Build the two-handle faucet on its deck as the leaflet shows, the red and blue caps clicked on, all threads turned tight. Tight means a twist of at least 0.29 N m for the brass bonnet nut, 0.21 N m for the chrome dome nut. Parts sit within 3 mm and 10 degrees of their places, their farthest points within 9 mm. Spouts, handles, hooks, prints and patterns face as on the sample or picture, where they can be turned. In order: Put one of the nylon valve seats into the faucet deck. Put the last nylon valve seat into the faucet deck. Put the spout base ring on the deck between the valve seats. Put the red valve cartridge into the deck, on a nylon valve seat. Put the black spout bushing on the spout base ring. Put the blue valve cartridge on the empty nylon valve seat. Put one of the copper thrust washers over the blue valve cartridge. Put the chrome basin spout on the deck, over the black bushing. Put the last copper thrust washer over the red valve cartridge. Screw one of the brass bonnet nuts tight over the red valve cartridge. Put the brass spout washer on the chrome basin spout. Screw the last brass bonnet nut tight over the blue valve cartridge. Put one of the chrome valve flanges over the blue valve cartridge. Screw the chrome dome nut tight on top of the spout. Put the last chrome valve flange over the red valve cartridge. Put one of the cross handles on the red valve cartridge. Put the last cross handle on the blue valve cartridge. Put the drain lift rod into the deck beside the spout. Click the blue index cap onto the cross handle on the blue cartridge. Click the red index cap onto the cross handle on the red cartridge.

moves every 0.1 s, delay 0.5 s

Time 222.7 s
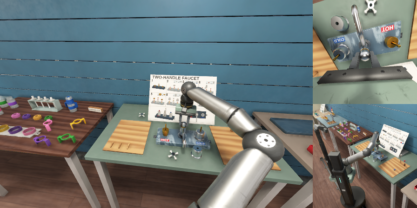C529 R542619396500600500411500545030e581573315

R498500500499556500500
R498500500499555500500
R498500501499555500500
R498500501499555500500
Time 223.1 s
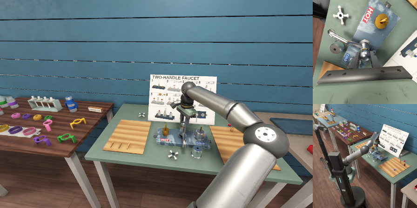C529 R542619396499600500472500596030e576564312

R498500501499555500500
R498500501499555500500
R498500502499556501500
R498500502499556501500
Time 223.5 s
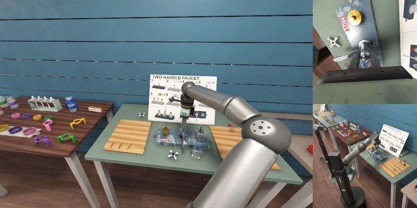C529 R542619395500600500552500586030e569555309

R499500502499555501500
R499500502500555501500
R499500502500555500500
R499500502500555500500
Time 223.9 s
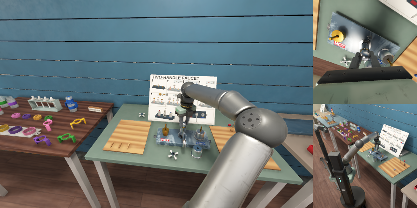C529 R542619395500600500598500520030e560548308

R500500502500556500500
R500500501500555500500e490496500
R500500501500555500500e498499500
R500500501499555500500e499500501
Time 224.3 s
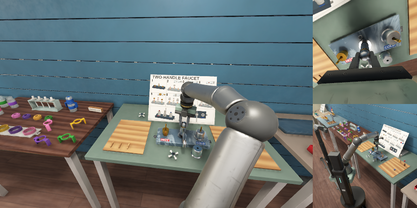C529 R542619395499600499581500441030e553544308

R500500501499555500500e499499501
R500500500499555500500e501501501
R500500500499551500500
R500500500499531500500
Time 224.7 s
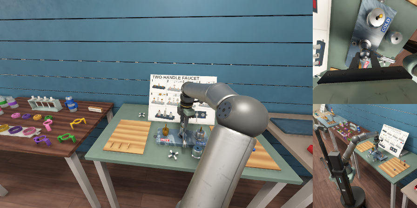C529 R541619395499600500512500401030e549542307

R500500500499511500500
hold
hold
R500500500499500500510
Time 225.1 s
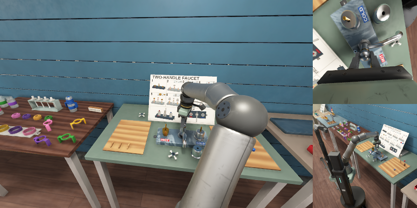C529 R541620396499600500443500418030e548541307

hold
hold
hold
R500500500500496500500
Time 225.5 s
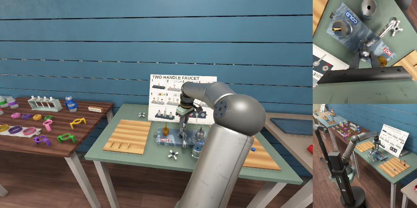C529 R542619396500600501422500437030e547541307

R500500500500477500500
R500500500500456500500
R500500500500447501500
R500500500500446501500
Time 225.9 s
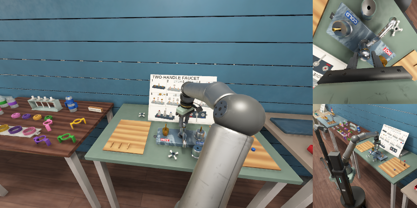C529 R542619396500600500422500437040e547541308

R500500500500446500500
R500500500501446500500
R500500500501446500500
R501501500500446500500
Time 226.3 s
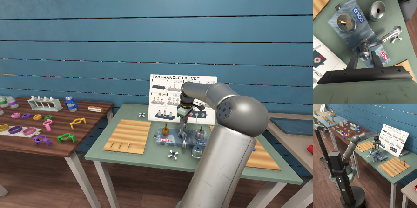C529 R541619396500600500457500410040e552544308

R500501500500445500500
R500500500500445501500
R500500499500446500500
R500500500500446500500
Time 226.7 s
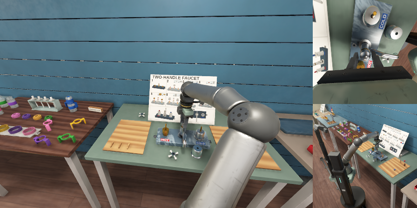C529 R541619396499600500536500407040e561549308

R499500500500446500500
R500500500500446500500
R500500500500445500500
R500500500500445500500e515522507
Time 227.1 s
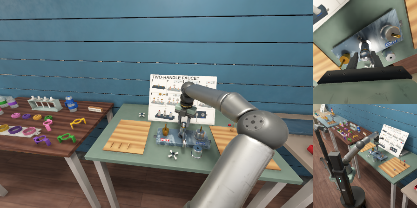C529 R541619396499600500593501464040e569556310

R500501500500446500500
R500501500500446501500
R500500500500446501500
R500500500501446500500
